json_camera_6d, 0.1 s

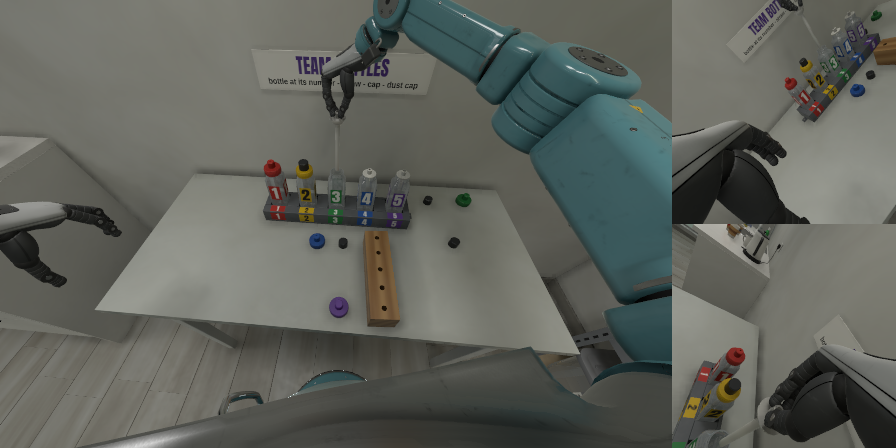R 2 -273 541, -4 61 79, -82 -47 32, 5, tips 16 35 125, 21 54 126, 4 56 125. L -428 50 383, 0 62 79, -26 76 -60, 85, tips 15 3 124, 21 -97 125, 4 -97 125. Base. Camera 624, 0 -62 -78
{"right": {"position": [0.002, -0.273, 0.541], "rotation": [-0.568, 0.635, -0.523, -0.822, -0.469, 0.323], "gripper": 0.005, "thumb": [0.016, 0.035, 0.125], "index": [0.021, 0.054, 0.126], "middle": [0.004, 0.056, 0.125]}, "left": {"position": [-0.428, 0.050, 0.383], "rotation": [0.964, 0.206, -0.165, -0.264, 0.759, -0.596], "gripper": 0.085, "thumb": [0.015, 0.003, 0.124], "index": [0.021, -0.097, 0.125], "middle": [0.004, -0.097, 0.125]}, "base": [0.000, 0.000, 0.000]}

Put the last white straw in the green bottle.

{"right": {"position": [0.002, -0.256, 0.563], "rotation": [-0.568, 0.636, -0.522, -0.822, -0.469, 0.323], "gripper": 0.000, "thumb": [0.019, 0.045, 0.122], "index": [0.020, 0.045, 0.122], "middle": [0.005, 0.053, 0.124]}, "left": {"position": [-0.428, 0.050, 0.383], "rotation": [0.964, 0.206, -0.165, -0.264, 0.759, -0.596], "gripper": 0.085, "thumb": [0.015, 0.003, 0.125], "index": [0.021, -0.097, 0.125], "middle": [0.004, -0.097, 0.125]}, "base": [0.000, 0.000, 0.000]}
